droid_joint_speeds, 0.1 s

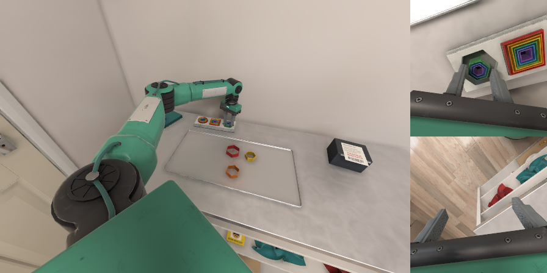R joints 146 80 -125 117 -73 104 -144, 430 -444 265, 0 0 -100, 0 100 0, 110. L joints 86 52 -93 63 91 -84 13, 696 508 42, -1 0 -100, -5 100 0, 40. Torso joints 553. Base. Head 48 41. Camera 111 63 552, 51 56 -66, 74 -67 0

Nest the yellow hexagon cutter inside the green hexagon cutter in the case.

[0.00, 0.00, 0.00, 0.00, 0.00, 0.00, 0.00, 0.00, 0.08, 0.10, 0.05, 0.44, -0.04, -0.12, 0.34, 0.63, 0.000, 0.000, 0.000, 0.00, 0.00, 0.00]
